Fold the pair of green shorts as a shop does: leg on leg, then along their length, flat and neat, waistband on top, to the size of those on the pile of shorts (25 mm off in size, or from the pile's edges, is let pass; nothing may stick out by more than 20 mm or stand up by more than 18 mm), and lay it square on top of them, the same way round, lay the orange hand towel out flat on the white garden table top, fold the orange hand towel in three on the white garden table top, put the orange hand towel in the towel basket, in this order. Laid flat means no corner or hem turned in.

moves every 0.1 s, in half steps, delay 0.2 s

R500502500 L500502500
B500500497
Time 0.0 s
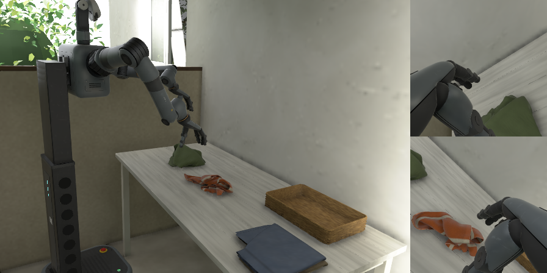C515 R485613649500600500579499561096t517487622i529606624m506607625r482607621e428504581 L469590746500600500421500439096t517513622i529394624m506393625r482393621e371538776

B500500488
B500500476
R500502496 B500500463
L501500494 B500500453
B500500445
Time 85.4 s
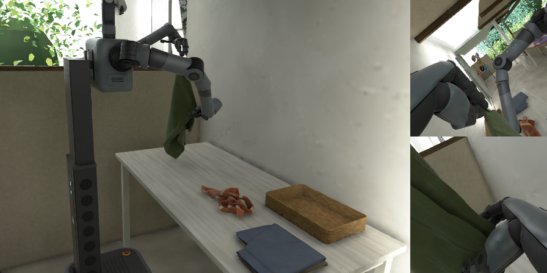C515 R483594751418547534538500592060t517508624i527585625m506585625r484585621e485522645 L463508760522582447468557576000t511459622i523453624m506451625r487452621e367515798

hold
hold
hold
hold
hold
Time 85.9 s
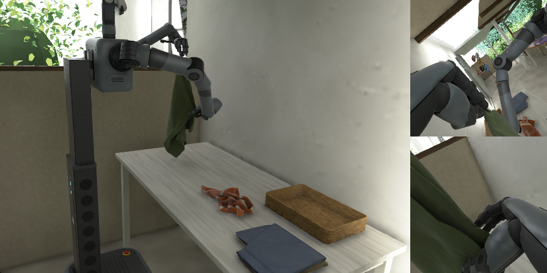C515 R483594751418547534538500592060t517508624i527585625m506585625r484585621e485522645 L463508760522582447468557576000t511459622i523453624m506451625r487452621e367515798

hold
R510496495
R519492490
R525490488
R527488487
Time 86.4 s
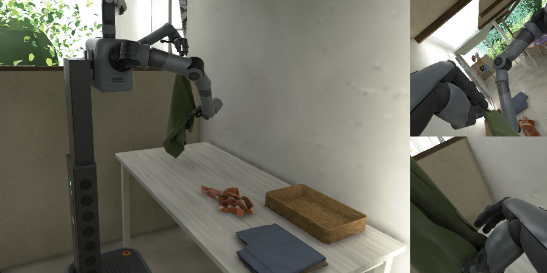C515 R484593750418547534538500592060t517508624i527585625m506585625r484585621e485522645 L463508760522582447468557576000t511459622i523453624m506451625r487452621e367515798

R529486487
R529488487
R525490490
R521490490502498500500
hold
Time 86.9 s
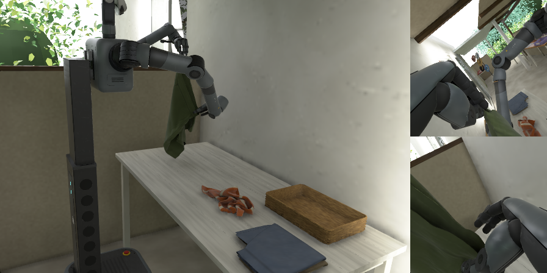C515 R492590747419547534538500592060t517508624i527585625m506585625r484585621e486520645 L463508760522582447468557576000t511459622i523453624m506451625r487452621e367515798

R502500498
hold
hold
hold
hold
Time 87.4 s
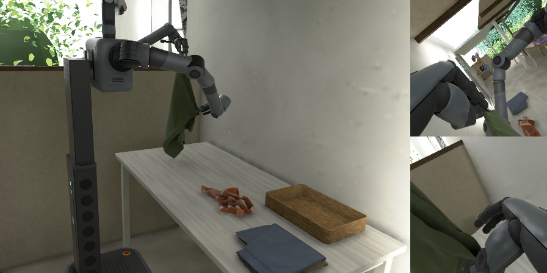C515 R494588746418547533537499593060t517508624i527585625m506585625r484585621e486520645 L463508760522582447468557576000t511459622i523453624m506451625r487452621e367515798

hold
hold
hold
hold
hold
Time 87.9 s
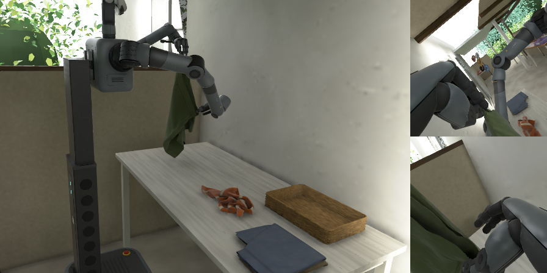C515 R494588746418547533537499593060t517508624i527585625m506585625r484585621e486520645 L463508760522582447468557576000t511459622i523453624m506451625r487452621e367515798

hold
hold
hold
hold
hold
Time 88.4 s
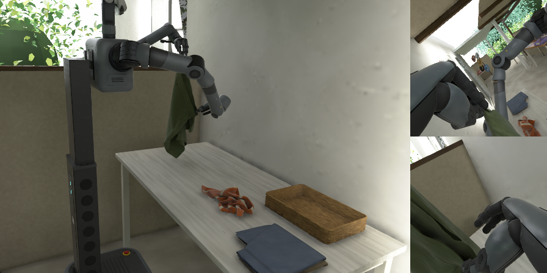C515 R494588746418547533537499593060t517508624i527585625m506585625r484585621e486520645 L463508760522582447468557576000t511459622i523453624m506451625r487452621e367515798

hold
hold
hold
hold
hold
hold
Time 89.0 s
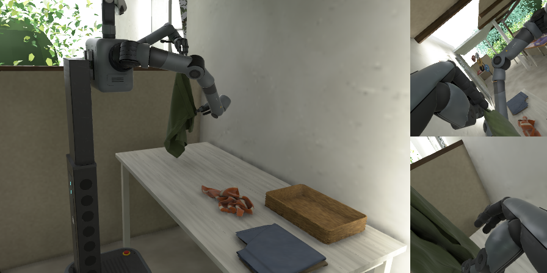C515 R494588746418547533537499593060t517508624i527585625m506585625r484585621e486520645 L463508760522582447468557576000t511459622i523453624m506451625r487452621e367515798

hold
hold
hold
hold
hold
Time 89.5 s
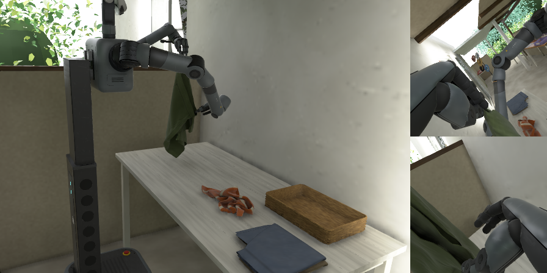C515 R494588746418547533537499593060t517508624i527585625m506585625r484585621e486520645 L463508760522582447468557576000t511459622i523453624m506451625r487452621e367515798

hold
hold
hold
hold
hold
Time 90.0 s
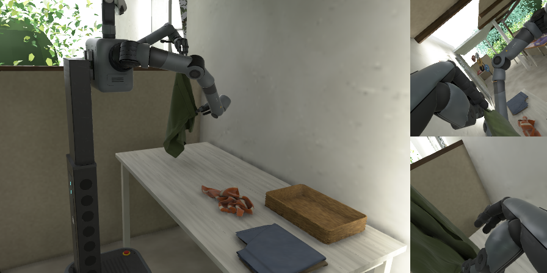C515 R494588746418547533537499593060t517508624i527585625m506585625r484585621e486520645 L463508760522582447468557576000t511459622i523453624m506451625r487452621e367515798

hold
hold
hold
hold
hold
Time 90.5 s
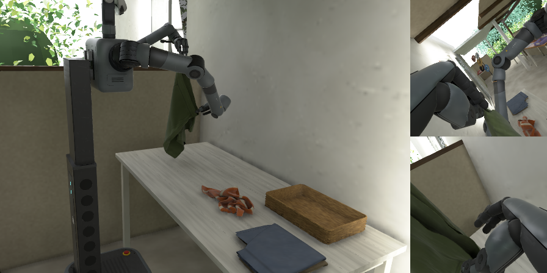C515 R494588746418547533537499593060t517508624i527585625m506585625r484585621e486520645 L463508760522582447468557576000t511459622i523453624m506451625r487452621e367515798

hold
hold
hold
hold
hold
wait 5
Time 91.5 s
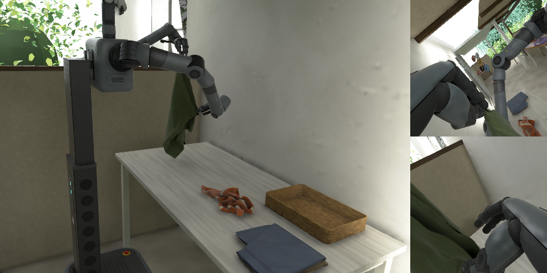C515 R494588746418547533537499593060t517508624i527585625m506585625r484585621e486520645 L463508760522582447468557576000t511459622i523453624m506451625r487452621e367515798

hold
hold
hold
hold
hold
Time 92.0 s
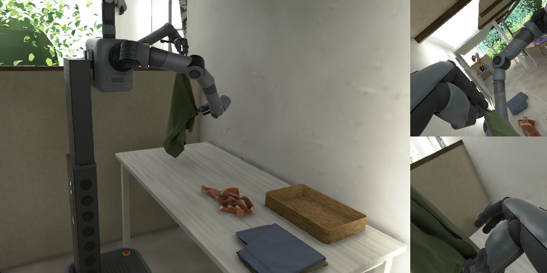C515 R494588746418547533537499593060t517508624i527585625m506585625r484585621e486520645 L463508760522582447468557576000t511459622i523453624m506451625r487452621e367515798

hold
hold
hold
hold
hold
